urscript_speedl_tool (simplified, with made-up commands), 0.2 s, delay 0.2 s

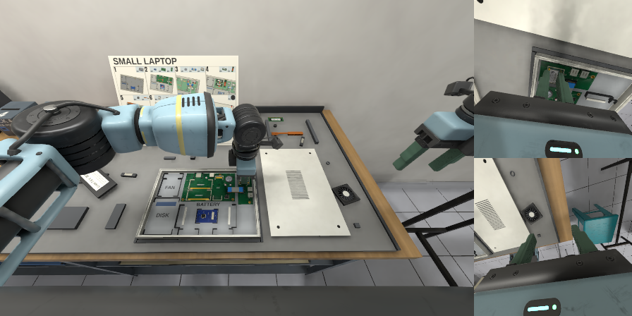R 404 290 226, 1 100 0, 100 -1 -3, 70. L 23 440 290, 0 100 0, 0 0 -100, 15. Base. Head 0 50. Camera 474, 0 77 64, 100 0 0

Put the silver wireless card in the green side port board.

right: speedl(in_tool([0.000, 0.000, 0.000, 0.00, 0.00, 0.00]), a=5)
right: rq_move(93)
left: speedl(in_tool([0.000, 0.000, -0.004, 0.00, 0.00, 0.00]), a=5)
left: rq_move(212)
set_base([0.000, 0.000, 0.00])
set_head([0.00, 0.00])
